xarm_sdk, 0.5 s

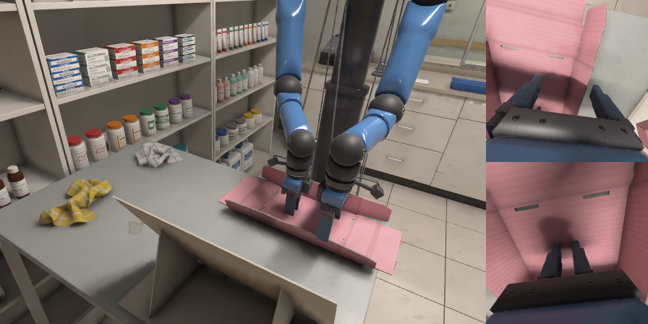R 481 25 835, 0 0 -100, -100 0 0, 24. L 567 159 895, 0 0 -100, 100 -2 0, 94. Base. Camera 1242 257 1439, -76 -41 -50, -50 87 4
right.set_servo_cartesian([480.9, 25.3, 834.8, -179.9, 0.0, -90.2])
right.set_gripper_position(220)
left.set_servo_cartesian([566.6, 158.8, 894.6, -179.9, 0.0, 88.9])
left.set_gripper_position(850)
base.move(0.0, 0.0, 0.0)

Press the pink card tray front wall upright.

right.set_servo_cartesian([478.9, 23.7, 824.6, -180.1, -0.2, -90.1])
right.set_gripper_position(226)
left.set_servo_cartesian([566.9, 159.4, 877.4, -180.1, 0.0, 88.9])
base.move(0.1, 0.0, 0.0)
